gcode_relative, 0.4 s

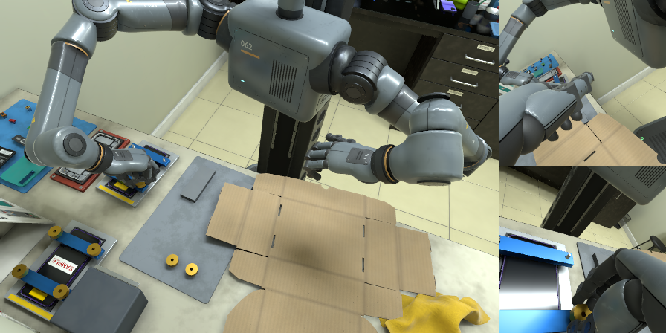R 505 -122 874, -1 0 -100, -91 41 1, 17, tips 16 29 124, 25 62 125, 6 64 124, -14 42 57. L 297 288 1003, -20 -11 -97, -12 99 -9, 0, tips 67 -95 79, 27 -81 105, 6 -85 111, -16 -79 106. Camera 755 349 1516, -55 -33 -77, -57 82 5

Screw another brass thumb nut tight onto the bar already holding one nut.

T1 G91 G1 X-1.2 Y2.0 Z-0.1 A-0.5 B-0.2 C-47.6 S2.1
T1 M100 (thumb) -0.5 -3.2 1.1
T1 M100 (index) 0.9 1.5 0.2
T1 M100 (middle) 0.0 1.5 0.7
T2 G91 G1 X0.1 Y0.0 Z0.0
